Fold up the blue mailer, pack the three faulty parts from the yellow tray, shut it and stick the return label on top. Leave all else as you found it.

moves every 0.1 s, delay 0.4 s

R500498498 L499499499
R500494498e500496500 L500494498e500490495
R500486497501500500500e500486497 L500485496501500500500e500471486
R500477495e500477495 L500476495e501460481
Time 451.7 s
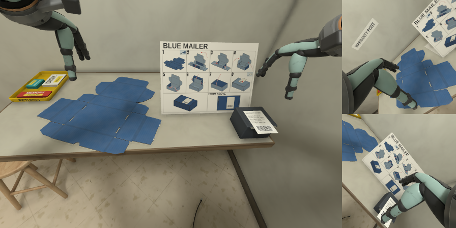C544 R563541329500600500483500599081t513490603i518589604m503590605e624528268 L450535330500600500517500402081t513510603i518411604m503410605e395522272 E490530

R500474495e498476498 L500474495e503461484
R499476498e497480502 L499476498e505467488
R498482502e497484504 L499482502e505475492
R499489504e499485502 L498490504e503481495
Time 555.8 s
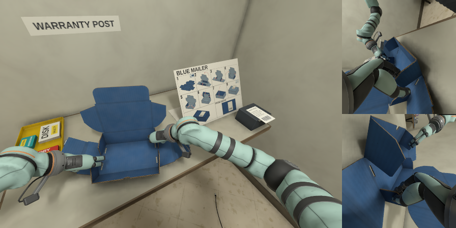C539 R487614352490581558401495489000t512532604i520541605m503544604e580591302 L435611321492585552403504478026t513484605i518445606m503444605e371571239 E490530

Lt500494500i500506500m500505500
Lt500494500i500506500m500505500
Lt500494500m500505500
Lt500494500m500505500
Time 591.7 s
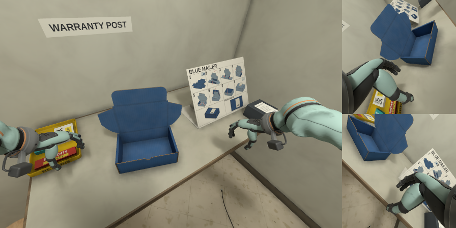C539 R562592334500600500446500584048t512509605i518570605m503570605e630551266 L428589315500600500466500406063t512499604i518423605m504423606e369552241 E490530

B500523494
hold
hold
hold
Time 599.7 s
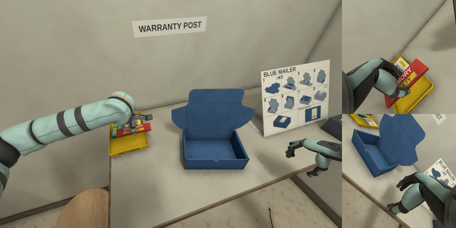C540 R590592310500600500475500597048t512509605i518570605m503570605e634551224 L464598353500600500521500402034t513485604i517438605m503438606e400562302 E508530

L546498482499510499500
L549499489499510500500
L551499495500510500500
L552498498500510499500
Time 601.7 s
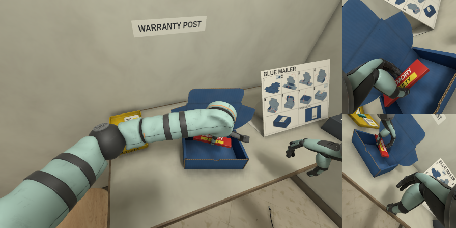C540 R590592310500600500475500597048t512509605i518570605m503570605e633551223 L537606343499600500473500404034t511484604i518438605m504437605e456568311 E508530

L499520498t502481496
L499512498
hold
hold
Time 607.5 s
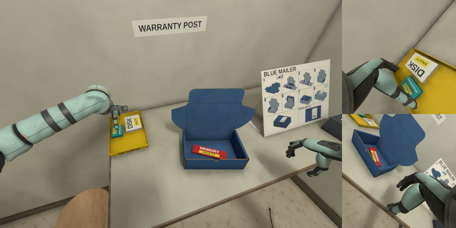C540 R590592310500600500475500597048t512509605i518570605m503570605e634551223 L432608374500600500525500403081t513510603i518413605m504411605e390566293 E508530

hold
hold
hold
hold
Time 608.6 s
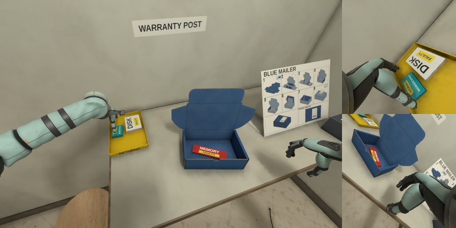C540 R590592310500600500475500597048t512509605i518570605m503570605e634551223 L431614375500600500526500403081t513510603i518413605m504411605e390568293 E508530

L500510499
L500507499
L500503499
hold
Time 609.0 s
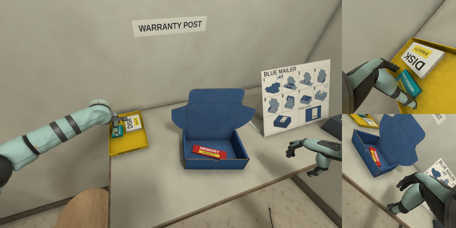C540 R590592310500600500475500597048t512509605i518570605m503570605e634551223 L431620376500600500526500403081t513510603i518413605m504411605e392572293 E508530

hold
L500499499t500494501i500503500m500503500
L499500499t500491501i500505500m500505500
L499500499i500504500m500505500
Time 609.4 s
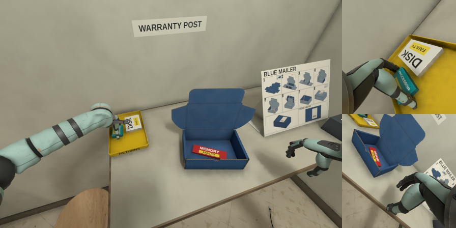C540 R590592310500600500475500597048t512509605i518570605m503570605e634551223 L431623376500600500526500403081t513510603i518413605m504411605e392573293 E508530

Lt500494500i500500499m500505500
Lt499500500i500494498m500505500
Lm500505500
Lt500501500m500505500
Lm500505500
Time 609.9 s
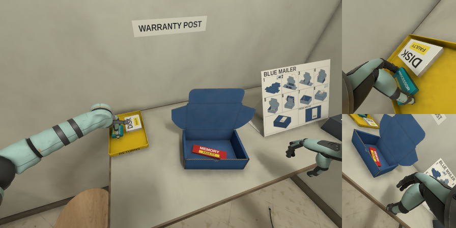C540 R590592310500600500475500597048t512509605i518570605m503570605e634551223 L431623376500600500526500403073t513503604i518419607m504416605e392573293 E508530

Lm500505500
Lm500505500
Lt500493501i500499500m500501500
L500498499t500484502i500504501m500502500
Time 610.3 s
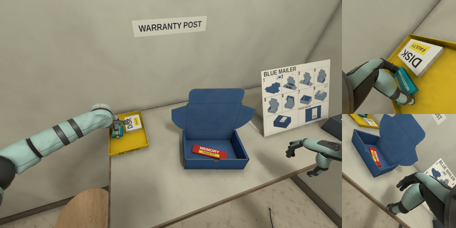C540 R590592310500600500475500597048t512509605i518570605m503570605e634551223 L431623376500600500526500403072t512504604i518417606m504422605e392573293 E508530

L500495499t501477501i500509502m500504500
L500490499i500509502m500508500
L500485499t500483500i500509501m500511499
L500480499
L500475499
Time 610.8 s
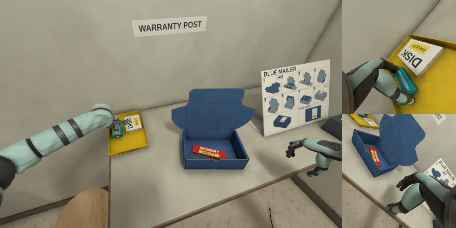C540 R590592310500600500475500597048t512509605i518570605m503570605e634551223 L431623376500600500526500403067t513500605i517418606m504421605e392573293 E508530

L499474499i500506501
L500482499
hold
L499498499
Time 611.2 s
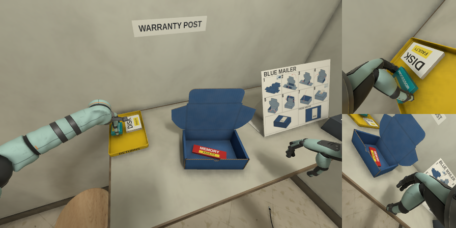C540 R590592310500600500475500597048t512509605i518570605m503570605e634551223 L431615376500600500526500403064t513498605i518421607m504422605e391570293 E508530

hold
L500496499
L505482497500502500500
L512469495500505500500t498483500
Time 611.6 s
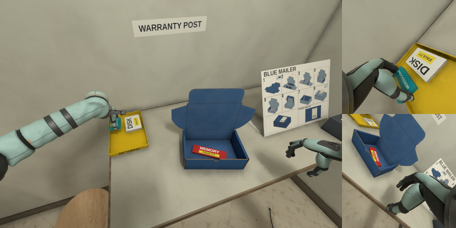C540 R590592310500600500475500597048t512509605i518570605m503570605e634551223 L431610376500600500526500403065t513498605i518420607m504422605e391568293 E508530

L525469491500510500500
L535477487500515500500
L542486483500518500500
L545493479500519500500
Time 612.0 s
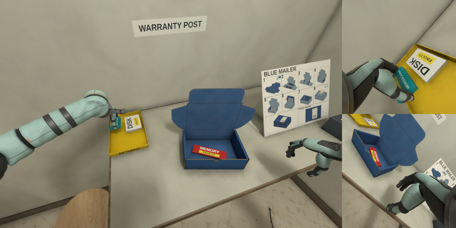C540 R590592310500600500475500597048t512509605i518570605m503570605e634551223 L433606375500600500523500403065t513498605i518420607m504422605e391565294 E508530

L543496473500519500500
L541498468499519499500
L539499465499518499500
L539499463500517499500
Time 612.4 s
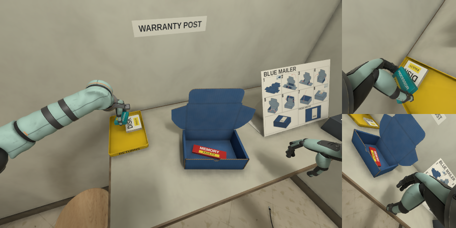C540 R590592310500600500475500597048t512509605i518570605m503570605e634551223 L451597368499600500496500400065t512498605i518421607m504422605e393564297 E508530

L539499463500516499500
L539499465499517500500
L541499472499518500500
L545498480499519500500t501483500
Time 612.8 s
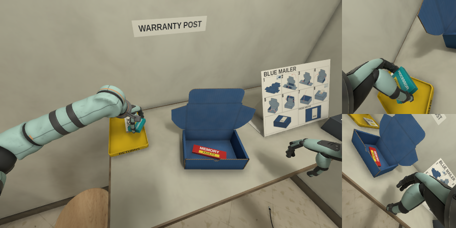C540 R590592310500600500475500597048t512509605i518570605m503570605e634551223 L467597355500600500472500404065t512498605i518421607m504422605e396566298 E508530

L548498488500521499500
L550499494500522499500
L551499497500523499500
L552498498500523499500
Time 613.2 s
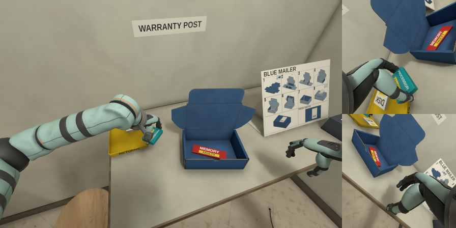C540 R590592310500600500475500597048t512509605i518570605m503570605e634551223 L488597341499600500444499417065t512498605i518421607m504422605e405568304 E508530

L552500500500522499500
L550502501500522500500e549507506
L546508503501520499500e546509502
L539515505501517499500e541509498
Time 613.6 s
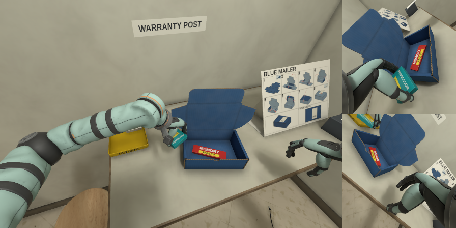C540 R590592310500600500475500597048t512509605i518570605m503570605e634551223 L511597339499600500419499441065t512498605i518421607m504422605e422570310 E508530

L527525505500512499500
L516532504500507499500
L506534503501503499500
L500530501
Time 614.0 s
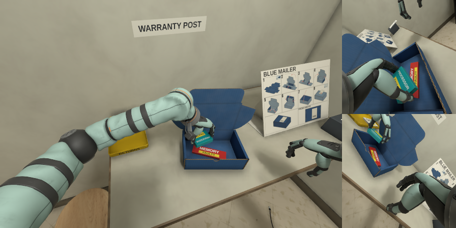C540 R590592310500600500475500597048t512509605i518570605m503570605e633551223 L530600340499600500406499466065t512498605i518420607m504422605e442573311 E508530

L498524499
L498516499500500500500
L498508499
hold
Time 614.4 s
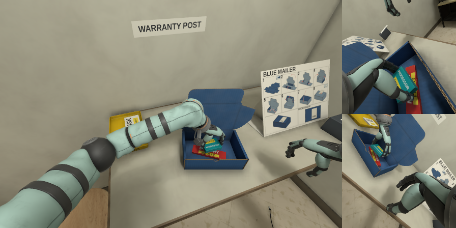C540 R590592310500600500475500597048t512509605i518570605m503570605e633551223 L537616342500600500403500475065t512498605i518421607m504422605e448581308 E508530

hold
hold
L499499500t500488500i499504501m500508500
L499497500t500496500i500501500m500503500
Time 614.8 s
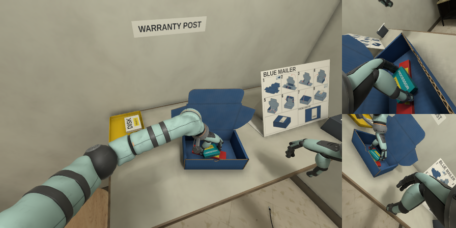C540 R590592310500600500475500597048t512509605i518570605m503570605e633551224 L537621342500600500403500476065t512498605i518421607m504422605e448583307 E508530

L499491499t500501500i500499500m500499500
L498483499t500501500
L498472499t500500501i500498500m500497500
L497463498t500501501i500498500m500497500
L490462497500498500500t500502500i500498499m500496500
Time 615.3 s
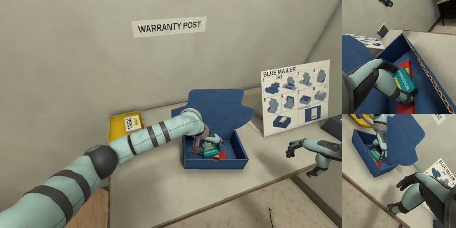C540 R590592310500600500475500597048t512509605i518570605m503570605e633551223 L537619342500600500403500475068t512501605i518419607m504421605e448582307 E508530

L481465495500496500500t500503500i500497499m500495500
L469473494500494500500t500503499i500496499
L458482493500492500500t500503499m500497500
L451490495499491500500i500499500
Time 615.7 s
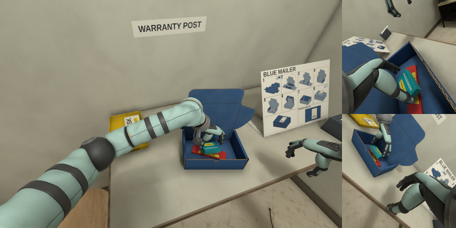C540 R590592310500600500475500597048t512509605i518570605m503570605e633551223 L534604342500600500404500473073t512503605i518418606m504418605e445576311 E508530

L448495498499490500500t501502500
L446499499500490500500
L446500500500490501500
L447499502499489501500i500499500
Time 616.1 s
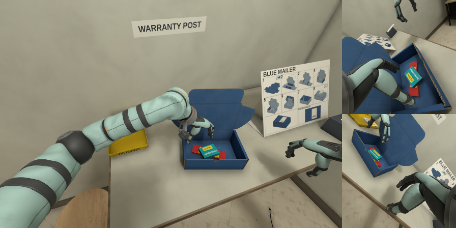C540 R590592310500600500475500597048t512509605i518570605m503570605e634551223 L516597340500600500408500461079t512506604i518414605m504414605e428572311 E508530

L447499504499489500500e460498480
L450500510499491500500
L453500518500491501500
L457499527500491501500
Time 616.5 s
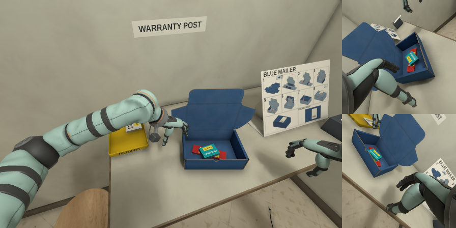C540 R590592310500600500475500597048t512509605i518570605m503570605e634551223 L495597340500600501414500449080t513507604i518415605m504414605e408571304 E508530

L461499533500492500500
L463499535500493500500
L463499536500493501500
L466501537500493501500
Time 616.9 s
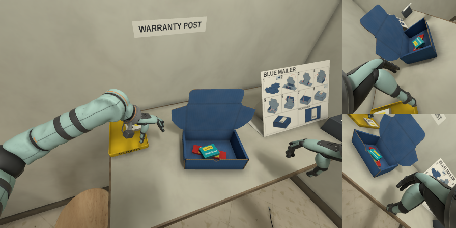C540 R590592310500600500475500597048t512509605i518570605m503570605e634551224 L475597348500600500422500437080t513507604i518415605m504414605e395569297 E508530

L469505539501494500500
L474511540501494500500
L478515542501495501500
L481518543501496501500
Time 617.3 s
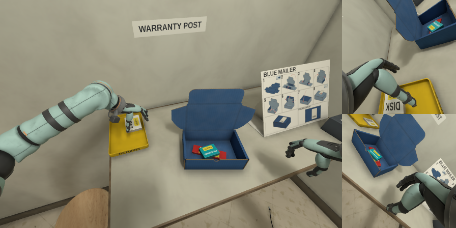C540 R590592310500600500475500597048t512509605i518570605m503570605e634551224 L457598367500600499430500428080t513507604i518415605m504414605e393568296 E508530

L483519540501496501500
L490511524
hold
L501499499
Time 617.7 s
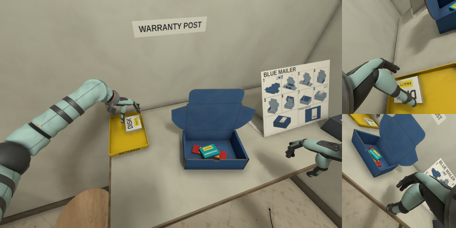C540 R590592310500600500475500597048t512509605i518570605m503570605e634551223 L448605384500600499435499424080t513507604i518415605m504414605e402570301 E508530

hold
hold
hold
hold
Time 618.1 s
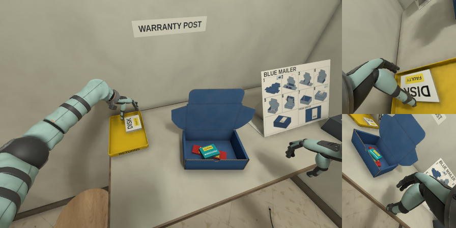C540 R590592310500600500475500597048t512509605i518570605m503570605e634551223 L446608390500600500436500423080t513507604i518415605m504414605e407570304 E508530

hold
hold
L500503498t500497500i500500499m500502500
L500507498t500492500i500506500m500508500
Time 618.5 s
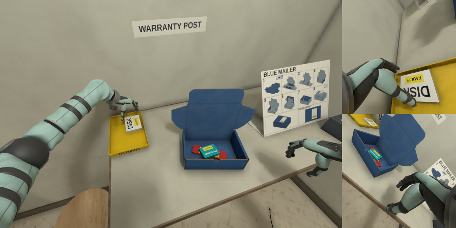C540 R590592310500600500475500597048t512509605i518570605m503570605e634551223 L446608390500600500436500423080t513507604i518415605m504414605e407570304 E508530

L500509499t500488500i500510500m500512500
L500509499t500489500i500508499m500512500
L500508498t499496500i500508499m500505500
L501507498t499496500i500503500m500505500
L501506499t500498500i501500500m500501500
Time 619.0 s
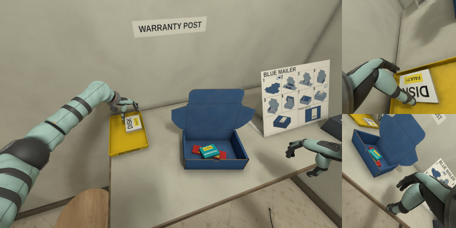C540 R590592310500600500475500597048t512509605i518570605m503570605e634551223 L446611390500600500437500423067t513500605i517421606m504421605e407572304 E508530

L500506499t500490499i500503500m500503499
L499505499t500499500i500501500m500501500
L499504499t500493500i500505500m500503500
L499503498t500503500i500501500m500500501
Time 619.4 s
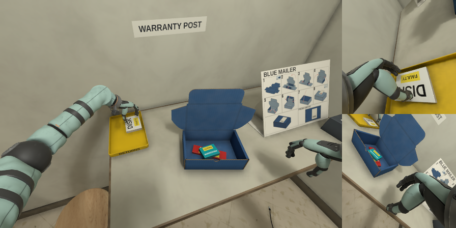C540 R590592310500600500475500597048t512509605i518570605m503570605e634551223 L446615390500600500436500423054t512494605i517427605m504427605e408574304 E508530

L499503498
L500504499m500499500
L500506499
L500506499
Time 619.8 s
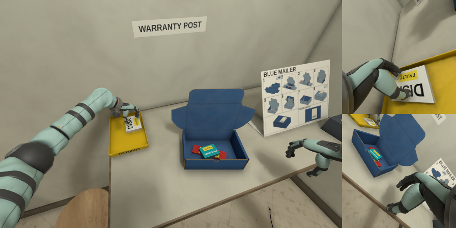C540 R590592310500600500475500597048t512509605i518570605m503570605e634551223 L446618390500600500436500423046t513488605i518430605m504430605e409575303 E508530

L500503498
L498502496
L496502494
L493502491
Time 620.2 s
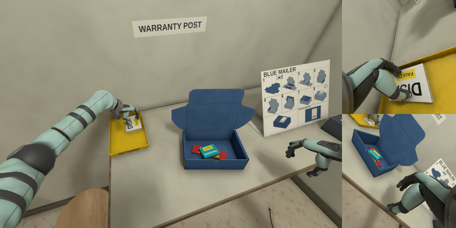C540 R590592310500600500475500597048t512509605i518570605m503570605e634551223 L446620390500600500437500423050t513492604i518430605m504429605e409576303 E508530

L491502489m500502500
L491502488
L492502488
L492502490i500502500
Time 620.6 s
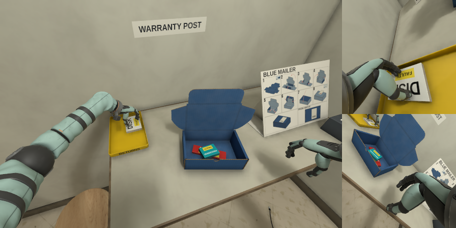C540 R590592310500600500475500597048t512509605i518570605m503570605e633551224 L445620388500600501437500423051t513491604i518428605m504428605e406577302 E508530

L493502491i500503500m500502501
L495502494
L498501497i500503500m500503501
L499495499i500501500
